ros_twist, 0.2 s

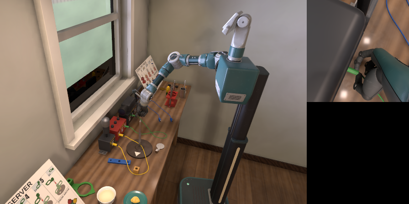R 599 -184 38, 42 46 -78, -18 -80 -57, 0, tips 14 36 105, 25 54 109, 6 44 63, -10 42 57, -22 42 51. Base. Camera 409 1136 1006, 4 -85 -52, -99 -8 6

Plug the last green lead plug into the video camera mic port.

twist: {linear: {x: -0.027, y: 0.005, z: -0.004}, angular: {x: 0.00, y: 0.00, z: 0.00}}
gripper: {position: 0.000}
thumb: {thumb_x: 0.000, thumb_y: 0.000, thumb_z: 0.000}
index: {index_x: 0.000, index_y: 0.000, index_z: 0.000}
middle: {middle_x: 0.000, middle_y: 0.000, middle_z: 0.000}
ring: {ring_x: 0.000, ring_y: 0.000, ring_z: 0.000}
little: {little_x: 0.000, little_y: 0.000, little_z: 0.000}
cmd_vel: {linear: {x: 0.000, y: 0.000}, angular: {z: 0.00}}
